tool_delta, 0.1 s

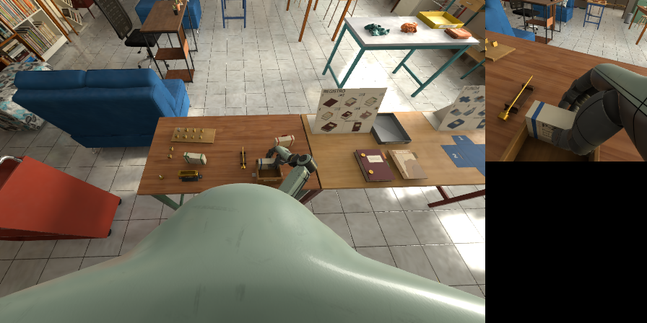R 158 824 465, -47 88 0, -2 -1 100, 34, tips 19 29 149, 30 82 150, 7 82 150, -14 52 68. Base. Camera 931, 0 87 49, 100 0 0

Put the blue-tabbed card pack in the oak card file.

R501500499500500500501t500500499i500501500m500501500r500499500 B500500500
